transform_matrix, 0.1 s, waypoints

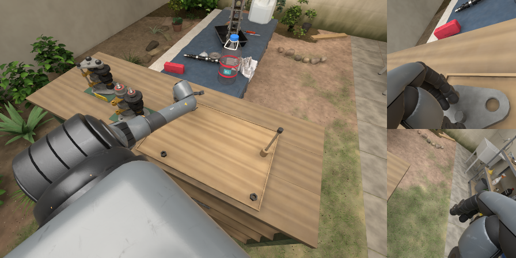R 486 -381 331, 0 0 -100, 100 0 0, 96, tips 17 -13 122, 29 106 123, 6 107 125, -18 107 121. L 545 547 42, -1 0 -100, -49 -87 1, 30, tips 17 -23 123, 26 -70 125, 6 -70 124, -13 -40 66. Base. Head 43 54. Camera 103 50 720, 43 40 -81, 68 -73 0
right matrix: -0.001 1.000 0.000 0.486 1.000 0.001 0.000 -0.381 0.000 0.000 -1.000 0.331; gripper: 0.096; thumb: 0.017 -0.013 0.122; index: 0.029 0.106 0.123; middle: 0.006 0.107 0.125; ring: -0.018 0.107 0.121
left matrix: 0.871 -0.492 -0.007 0.545 -0.492 -0.871 -0.003 0.547 -0.005 0.006 -1.000 0.042; gripper: 0.030; thumb: 0.017 -0.023 0.123; index: 0.026 -0.070 0.125; middle: 0.006 -0.070 0.124; ring: -0.013 -0.040 0.066
base: 0.000 0.000 0.000
head: 0.752 0.941

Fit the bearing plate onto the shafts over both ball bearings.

left matrix: 0.870 -0.492 -0.006 0.546 -0.492 -0.870 -0.002 0.547 -0.004 0.005 -1.000 0.029; thumb: 0.017 -0.023 0.124; index: 0.025 -0.070 0.125; middle: 0.006 -0.070 0.125; ring: -0.013 -0.040 0.067
base: 0.000 0.000 0.001
head: 0.746 0.941
